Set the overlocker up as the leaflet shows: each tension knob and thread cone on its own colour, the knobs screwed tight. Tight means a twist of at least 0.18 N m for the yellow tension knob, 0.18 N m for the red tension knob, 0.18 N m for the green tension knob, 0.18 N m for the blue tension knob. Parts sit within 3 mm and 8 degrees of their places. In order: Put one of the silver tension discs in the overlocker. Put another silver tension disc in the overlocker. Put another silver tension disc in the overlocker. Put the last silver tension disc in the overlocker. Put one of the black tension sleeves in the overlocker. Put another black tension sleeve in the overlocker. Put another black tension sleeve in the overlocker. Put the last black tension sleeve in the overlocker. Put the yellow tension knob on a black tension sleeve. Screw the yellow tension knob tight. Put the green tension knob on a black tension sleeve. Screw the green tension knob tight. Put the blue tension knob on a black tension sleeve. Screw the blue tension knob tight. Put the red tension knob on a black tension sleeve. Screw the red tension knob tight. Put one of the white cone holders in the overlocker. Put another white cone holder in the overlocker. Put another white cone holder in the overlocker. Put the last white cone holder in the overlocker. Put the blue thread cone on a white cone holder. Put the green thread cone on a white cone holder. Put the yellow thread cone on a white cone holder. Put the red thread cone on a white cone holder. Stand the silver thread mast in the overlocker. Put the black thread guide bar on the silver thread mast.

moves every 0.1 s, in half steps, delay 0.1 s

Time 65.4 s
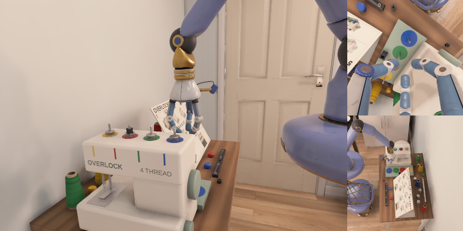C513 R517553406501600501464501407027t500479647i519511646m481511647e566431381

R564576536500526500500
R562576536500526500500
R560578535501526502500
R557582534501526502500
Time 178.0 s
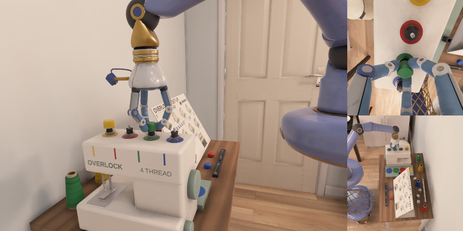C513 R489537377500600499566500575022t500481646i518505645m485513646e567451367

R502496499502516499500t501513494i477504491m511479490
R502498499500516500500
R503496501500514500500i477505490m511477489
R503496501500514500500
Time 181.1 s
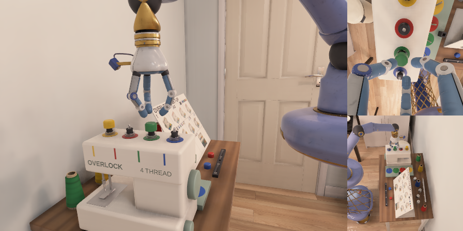C513 R493527382500600500567500575034t500475646i522510645m479514647e571438385

R547538571500470500500
R547554573501470497500
R547556573501472497500
R547558571500472500500
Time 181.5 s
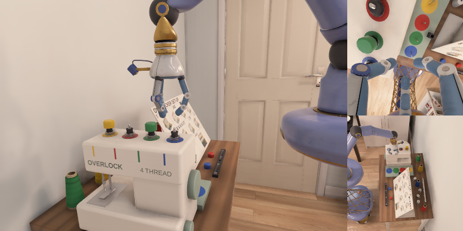C513 R503535398500600500548500588036t500474646i522513646m477514647e574434392

R546556569500472500500
R546556569500472500500
R547558571500472500500
R547558571500472500500
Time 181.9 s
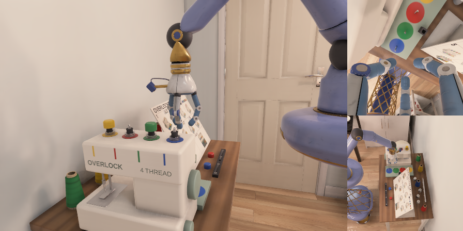C513 R513548413500600500528500596036t500474646i522513646m477514647e574433401

R547558571502472499500
R547556571502472499500
R547556571500472500500
R547558571500472500500
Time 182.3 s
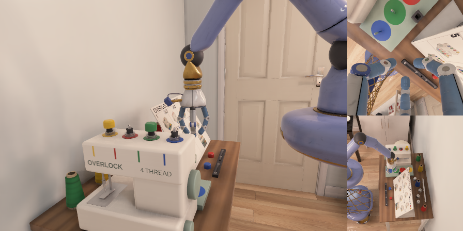C513 R523561429500600500507500600036t500474646i522513646m477514647e572436412

R544560570500472500500
R540564565500472500500
R538572559501472502500
R530580545501472502500
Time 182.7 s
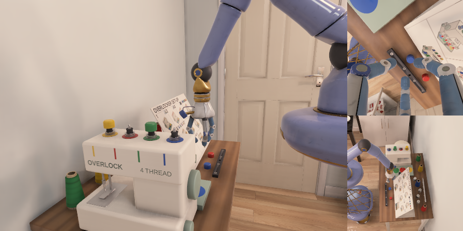C513 R532575444500600500485500599036t500474646i522513646m477514647e569444426

R521582533500474500500
R513570519500480500500
R507554508501486502500
R503530501
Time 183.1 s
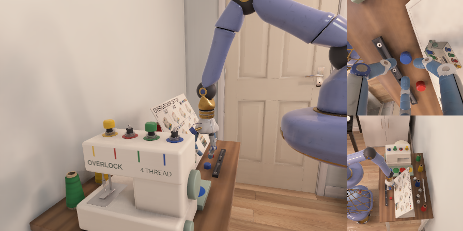C513 R537592450500600499468501595036t500474646i522513646m477514647e565455435

hold
hold
hold
R499510503
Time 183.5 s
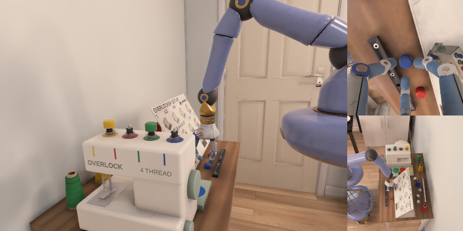C513 R537594450500600500467500594036t500474646i522513646m477514647e564456436

R499520504
R499526504502498499500
R501526502
R500522500500500500500
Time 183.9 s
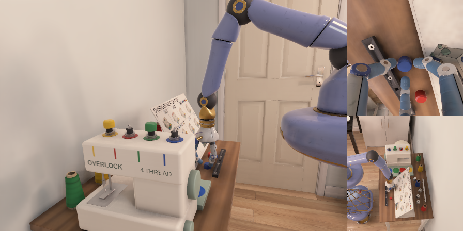C513 R537599451500600500466500594036t500474646i522513646m477514647e562460436

R500516500
hold
R500502500
hold
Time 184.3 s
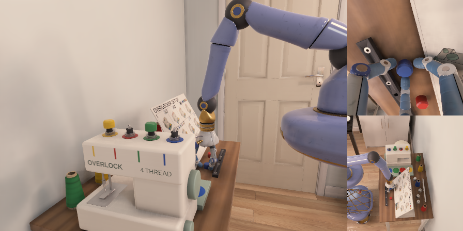C513 R537602451500600500466500594036t500474646i522513646m477514647e562462437

hold
Rt500502500i498499500m502498500
Rt500504500i496498500m504497500
Rm504497500
Rt500504500i496498500m504497500
Rt500504500i496498500m505497500
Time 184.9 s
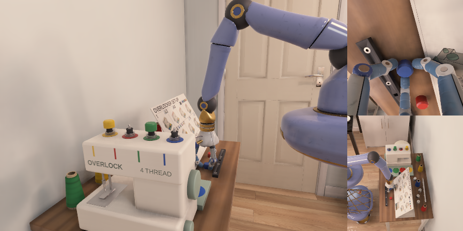C513 R537602451500600500466500594029t500477646i519511646m481511647e562462437

Rt500504500i496498500
Rt500502499i496498498m504498498
Rt500507497i490494495m511494494
Rt500512494i485491491m516491490
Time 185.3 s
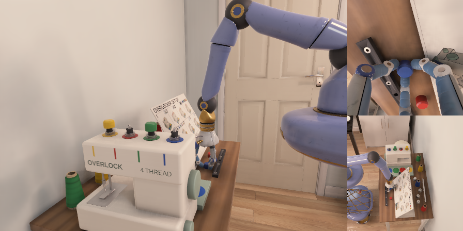C513 R537602451500600500466500594025t500479646i517510646m483510647e562462437

Ri485492491m516491491
hold
Ri485493493
hold
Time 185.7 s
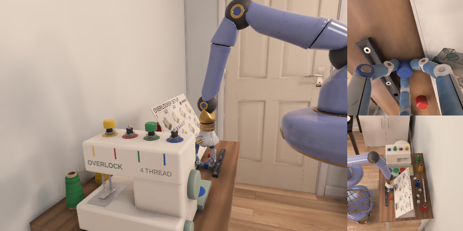C513 R537602451500600500466500594023t500480646i517509645m483509646e562462437

hold
R500492500
R500482500500498500500
R499464496500490500500
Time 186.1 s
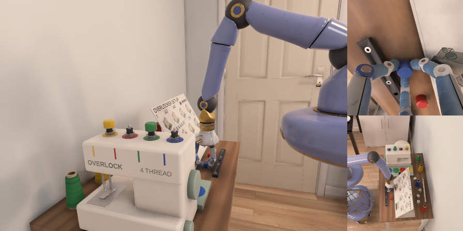C513 R537600451500600500466500594023t500480646i517509646m483510646e562461437

R497444491500478500500
R492430482500462500500
R488424470499450498500e533442485
R485424461499444498500e534444480
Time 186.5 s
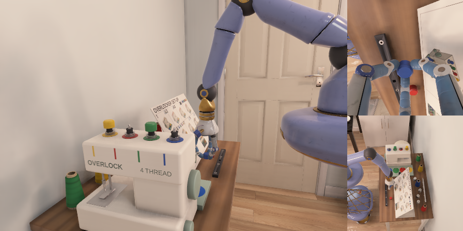C513 R535586447500600500442500582023t500480646i517509646m483510646e568449433

R481426456500442500500
R479430450500442500500
R478434446499444498500
R477438444499444498500
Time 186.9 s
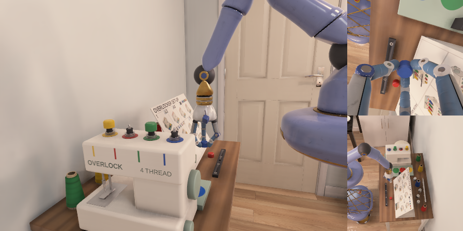C513 R531570436499600500413499549023t500480646i517509646m483510646e574439427

R474440441499442498500i484494492m514490492
R475442439499442498500
R475444437500444500500
R472446435500444500500
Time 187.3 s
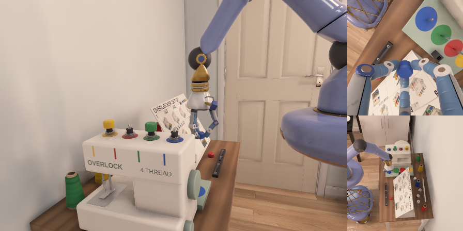C513 R525557423499600501400499507023t500480646i516510645m483509646e579433422

R472448435499444498500
R472450435497444499500i486493493m516491492
R472450434497442499500
R473450431500442500500
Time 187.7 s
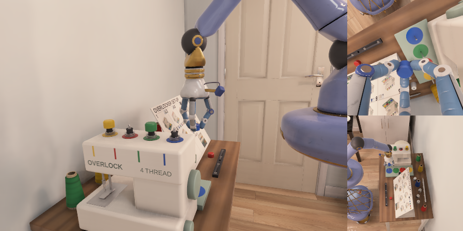C513 R519546408500600500407500464023t500480646i516510645m482509646e581430419

R473452431500444500500
R471452432500444500500
R470454430499442498500
R470458428499442498500
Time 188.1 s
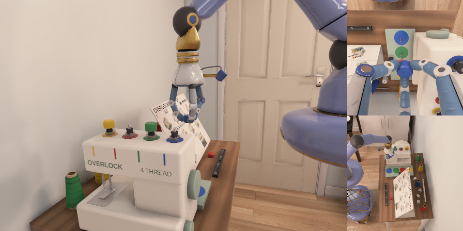C513 R513535393500600500431500428023t500480646i516510645m482509646e579430415

R470462428500444500500
R469468426498444501500
R470480428498446501500e467526488
R477504442500456500500
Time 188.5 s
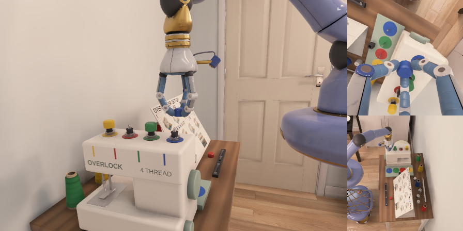C513 R506528377500600500467500406023t500480646i516510645m482509646e573435412

R484522459500468500500
R491520480500482500500
hold
hold
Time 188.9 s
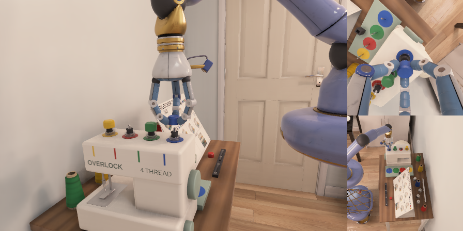C513 R504532371501600500482501402023t500480646i516510645m482509646e569439410

R502498499499500503500
hold
hold
hold
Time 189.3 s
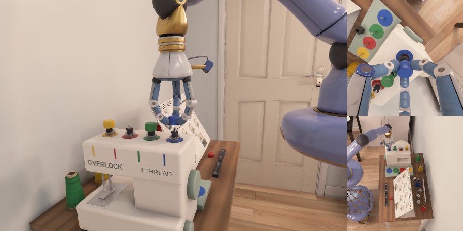C513 R504532371500600500482500402023t500480646i516510645m482509646e570438410

R501502502i487492493m517492491
R501506502
R501508502
R500508500
R500510500
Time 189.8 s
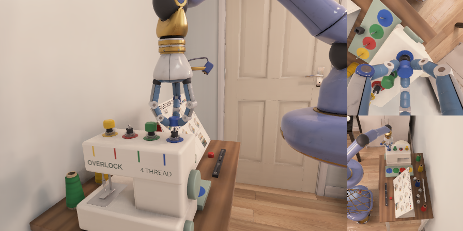C513 R504533371500600500482500402023t500480646i517509645m483510646e569439410

R500510500
R500510500
R502510499
R502510499
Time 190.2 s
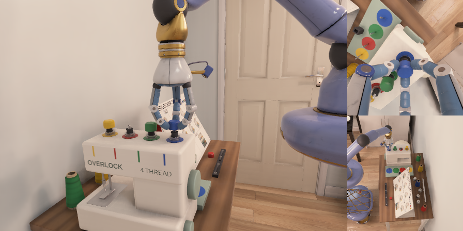C513 R504535371500600500482500402023t500480646i517509645m483510646e568440410

R500508500m515491492
hold
hold
R500504500500546500500
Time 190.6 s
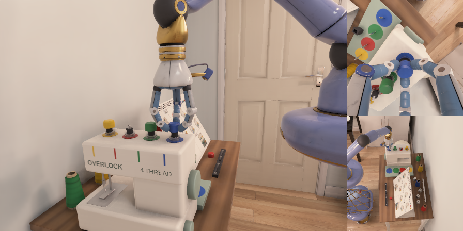C513 R504536371499600500482500402023t500480646i517509645m483510646e568440410

R500506500500592500500i486494494
R500506500500610500500
R500504500500612500500
R500504500500612500500
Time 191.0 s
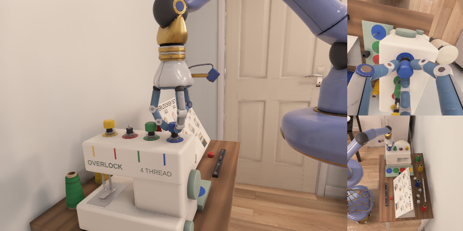C513 R504536371500600500426500432023t500480645i517509646m483510646e569438406

R500504500500612500500
R500504500500612500500
R500504500500612500500
R500504500500610500500
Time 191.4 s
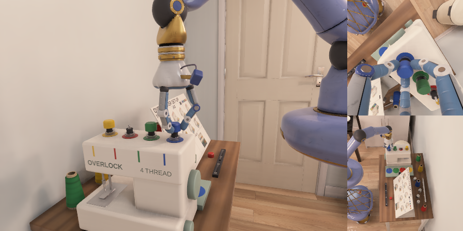C513 R504536371500600500402500520023t500481645i517509646m483510646e571436398

R501504502500612500500i485494493m515489492e504496482
R501504502501612502500
R501504502501610502500
R502504499500612500500
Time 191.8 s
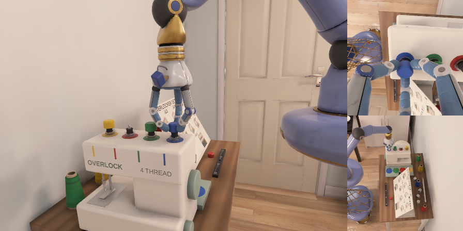C513 R504536371500600500449500586023t500480645i517509646m483510646e573435393

R502504499500612500500
R503504501500612500500
R502504499500602500500
R502504499500564500500
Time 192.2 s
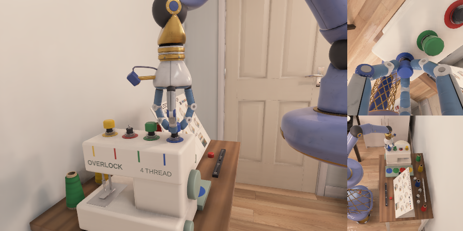C513 R504536372500600500527500596023t500480645i517509646m483510646e574435387

hold
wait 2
R500500500
Ri484495493m514490492
hold
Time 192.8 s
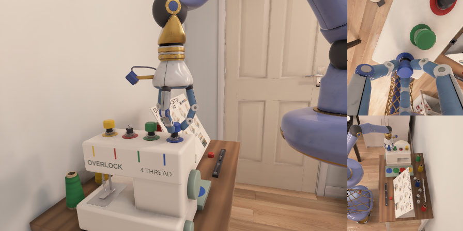C513 R504536372500600500537500593023t500480645i517509646m483510646e574435387

hold
R500500500
hold
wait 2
R502502499500496500500t500508497i489496496m511493495
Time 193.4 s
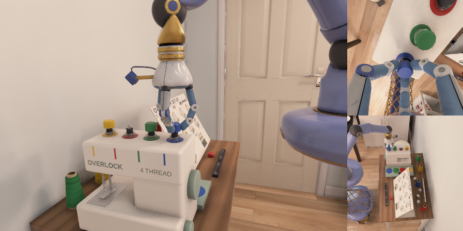C513 R504536372500600500537500593023t500480645i517510646m483510646e574435387

R502504499500494500500t500502499i497499499m503498499
R502504499500490500500t500499500i501500500m499500500
R502504499500480500500t500499500i501500500m499501500
R502504499500444500500t500498500i501501500m499501500
